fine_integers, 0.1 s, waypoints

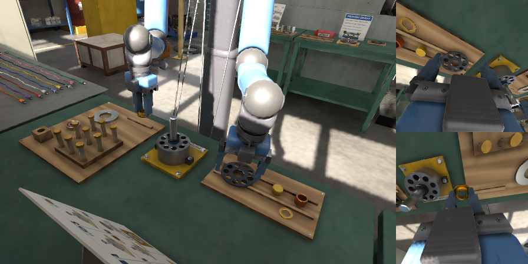R 453 28 131, 0 0 -100, 1 -100 0, 32. L 494 398 97, -11 -14 -98, 37 -93 9, 94. Base. Camera 956 550 516, -71 -43 -55, -55 83 5
45314,2766,13139,-31395,-88,-1,3168,49400,39841,9737,29678,5539,-2002,9400,0,0,0

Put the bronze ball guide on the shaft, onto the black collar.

45802,7275,16014,-31362,-97,-93,2226,48578,39457,9320,28829,7246,-2665,9400,44,-5,5
